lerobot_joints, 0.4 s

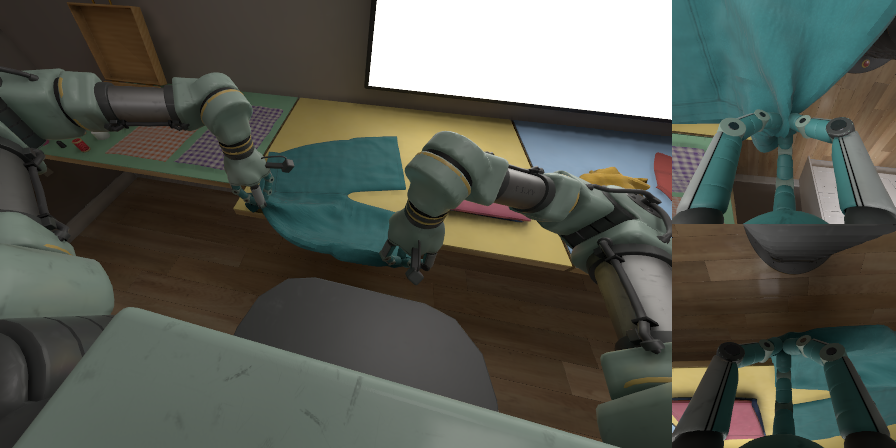R joints 76 22 -72 130 -145 138 174, 342 -60 111, 0 0 -100, 50 87 0, 2, tips 0 -11 144, 7 4 143, -8 4 142. L joints 107 58 -111 120 -115 96 -109, 420 294 110, 0 0 -100, -75 -66 0, 5, tips 0 12 143, 10 -4 143, -9 -3 142. Torso joints 318. Base. Camera 96 19 543, 56 14 -81, 24 -97 0
{"right_j1.pos": 75.9, "right_j2.pos": 21.5, "right_j3.pos": -72.5, "right_j4.pos": 129.8, "right_j5.pos": -145.0, "right_j6.pos": 137.8, "right_j7.pos": 173.6, "right_grip.pos": 1, "right_thumb_x.pos": 0.0, "right_thumb_y.pos": -10.5, "right_thumb_z.pos": 144.0, "right_index_x.pos": 7.0, "right_index_y.pos": 3.6, "right_index_z.pos": 142.6, "right_middle_x.pos": -7.6, "right_middle_y.pos": 4.1, "right_middle_z.pos": 142.4, "left_j1.pos": 106.6, "left_j2.pos": 58.4, "left_j3.pos": -110.8, "left_j4.pos": 119.6, "left_j5.pos": -114.9, "left_j6.pos": 95.7, "left_j7.pos": -108.5, "left_grip.pos": 4, "left_thumb_x.pos": 0.0, "left_thumb_y.pos": 11.8, "left_thumb_z.pos": 143.1, "left_index_x.pos": 9.6, "left_index_y.pos": -4.2, "left_index_z.pos": 142.6, "left_middle_x.pos": -8.7, "left_middle_y.pos": -3.2, "left_middle_z.pos": 142.0, "t1.pos": 318.4, "forward.pos": 0.0, "left.pos": 0.0, "turn_left.pos": 0.0}

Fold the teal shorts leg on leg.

{"right_j1.pos": 79.5, "right_j2.pos": 21.4, "right_j3.pos": -71.4, "right_j4.pos": 125.2, "right_j5.pos": -141.9, "right_j6.pos": 137.7, "right_j7.pos": 168.6, "right_grip.pos": 12, "right_thumb_x.pos": 0.0, "right_thumb_y.pos": 10.3, "right_thumb_z.pos": 130.2, "right_index_x.pos": -16.8, "right_index_y.pos": -10.2, "right_index_z.pos": 122.5, "right_middle_x.pos": 17.2, "right_middle_y.pos": -9.7, "right_middle_z.pos": 122.5, "left_j1.pos": 107.1, "left_j2.pos": 57.8, "left_j3.pos": -110.6, "left_j4.pos": 117.4, "left_j5.pos": -114.1, "left_j6.pos": 96.3, "left_j7.pos": -109.9, "left_grip.pos": 9, "left_thumb_x.pos": 0.0, "left_thumb_y.pos": -7.2, "left_thumb_z.pos": 131.1, "left_index_x.pos": -15.2, "left_index_y.pos": 8.8, "left_index_z.pos": 123.4, "left_middle_x.pos": 15.9, "left_middle_y.pos": 9.4, "left_middle_z.pos": 123.0, "t1.pos": 318.4, "forward.pos": 0.1, "left.pos": 0.0, "turn_left.pos": 0.0}
